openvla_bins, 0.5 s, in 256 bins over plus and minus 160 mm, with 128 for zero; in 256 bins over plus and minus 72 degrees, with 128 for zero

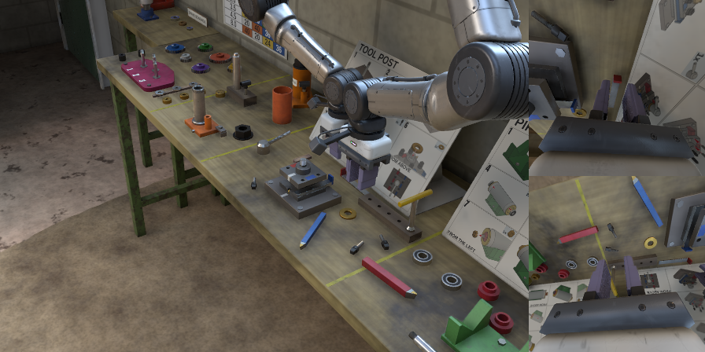R 192 4 1161, 1 84 54, -52 -46 72, 24. L 191 -65 1457, 4 83 56, 88 -29 38, 23. Base. Camera 818, -1 -84 -55

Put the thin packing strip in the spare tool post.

130 133 119 128 128 128 66 133 137 130 128 128 128 64 128 128 128
